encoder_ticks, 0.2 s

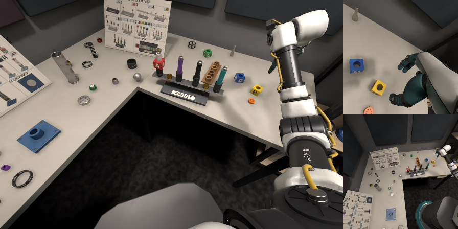R joints 43 53 83 20 -96 42, 493 -638 167, 0 0 -100, 51 -86 0, 60, tips 15 9 124, 24 84 125, 6 85 125, -10 41 66, -21 39 59. Torso joints 255. Base. Head -18 48. Camera 120 -30 542, 55 -20 -81, -31 -95 3
2537,2646,2987,2273,955,2530,60,15,9,124,24,84,125,6,85,125,-10,41,66,-21,39,59,255,0,0,2048,1843,2595

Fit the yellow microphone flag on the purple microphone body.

2435,2647,2986,2283,1042,2591,61,15,9,124,24,85,125,6,85,125,-10,41,66,-21,39,59,255,0,0,2048,1843,2595
